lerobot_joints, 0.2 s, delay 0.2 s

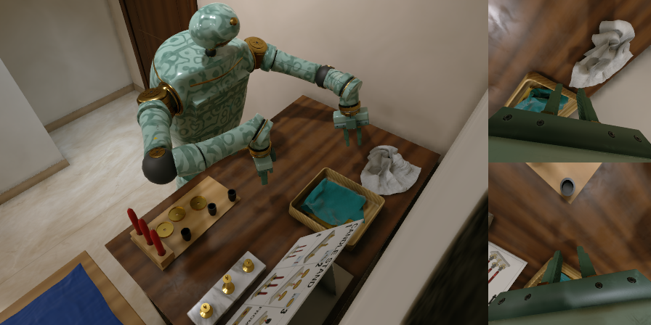R joints 113 38 -94 117 123 -101 56, 476 -122 126, 7 6 -100, -81 59 -2, 29. L joints 85 34 -53 96 105 -130 34, 626 201 154, 34 1 -94, 82 48 30, 28. Torso joints 194. Base. Camera 897 -651 897, -48 50 -72, 74 67 -2
{"right_j1.pos": 112.8, "right_j2.pos": 37.9, "right_j3.pos": -94.2, "right_j4.pos": 117.0, "right_j5.pos": 123.5, "right_j6.pos": -100.8, "right_j7.pos": 56.0, "right_grip.pos": 26, "left_j1.pos": 85.0, "left_j2.pos": 33.6, "left_j3.pos": -53.3, "left_j4.pos": 96.4, "left_j5.pos": 104.9, "left_j6.pos": -130.0, "left_j7.pos": 34.1, "left_grip.pos": 26, "t1.pos": 193.7, "forward.pos": 0.0, "left.pos": 0.0, "turn_left.pos": 0.0}

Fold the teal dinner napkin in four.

{"right_j1.pos": 112.8, "right_j2.pos": 35.2, "right_j3.pos": -95.0, "right_j4.pos": 110.6, "right_j5.pos": 117.1, "right_j6.pos": -96.4, "right_j7.pos": 67.2, "right_grip.pos": 26, "left_j1.pos": 85.0, "left_j2.pos": 33.7, "left_j3.pos": -53.3, "left_j4.pos": 96.4, "left_j5.pos": 104.8, "left_j6.pos": -130.0, "left_j7.pos": 34.1, "left_grip.pos": 26, "t1.pos": 193.7, "forward.pos": 0.1, "left.pos": -0.1, "turn_left.pos": 0.0}
